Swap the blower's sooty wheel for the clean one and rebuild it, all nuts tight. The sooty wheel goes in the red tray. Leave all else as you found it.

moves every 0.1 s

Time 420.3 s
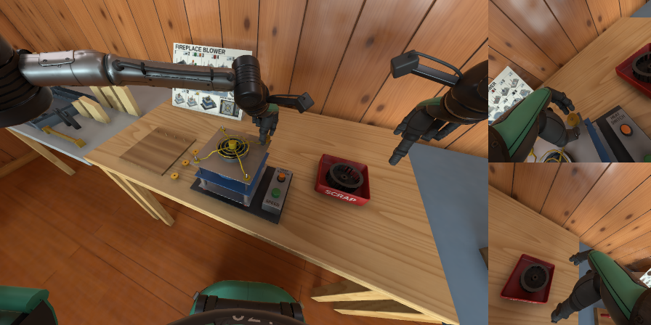C549 R591562323500600500561500579096t515488623i523606624m506606626r490540566l478539560e632528240 L520579349501600499468499405033t515477624i524429625m506429625r490460566l479461560e428516303 E504541

L500500500500443500500e544491508
L501499500500442500500
L501499500499442501500
L500501499499442501500e555506502
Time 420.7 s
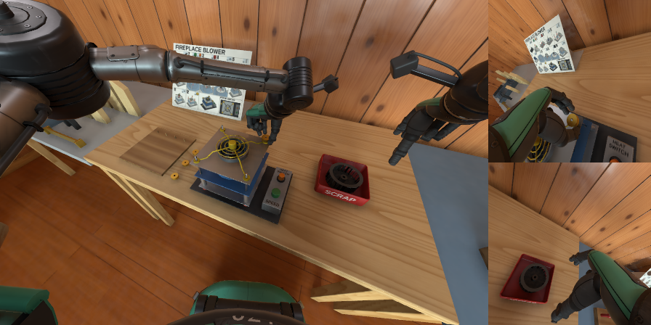C549 R591562323500600500562500579096t515488623i523606624m506606626r490540566l478539560e632528240 L519579349502600500551499414033t515477624i524429625m506429625r490460566l479461560e447515306 E504541

L500500499499442501500
L500500499499443501500e550524498
L500501498498443501500e548521493
L499502498498448500500e546505489
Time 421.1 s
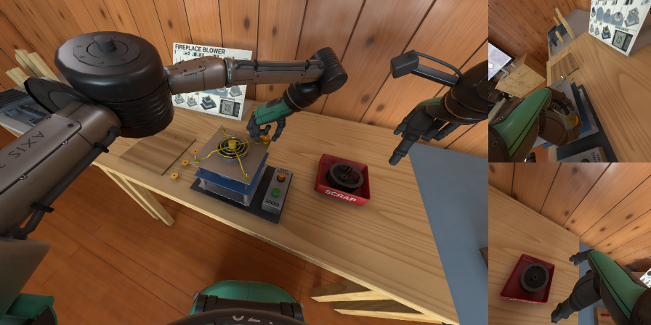C549 R591562323500600500561500579096t515488623i523606624m506606626r490540566l478539560e632528240 L519579349501600500598499481033t515477624i524429625m506429625r490460566l479461560e468522305 E504541

L500499498499469500500
L500498498500489500500
hold
hold
